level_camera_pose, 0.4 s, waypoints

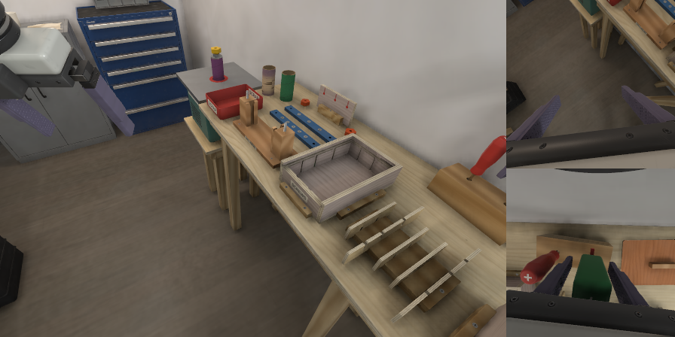R 565 366 339, 0 100 0, 38 0 -93, 75. L -284 230 350, 0 92 39, 100 0 0, 128. Base. Head 0 43. Camera 497, 0 68 73, 100 0 0
R641591335500600500538500407075 L429557337500592539600500500128 B500500500 E500500

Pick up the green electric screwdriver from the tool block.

R641591335500600500538500407035 E501500
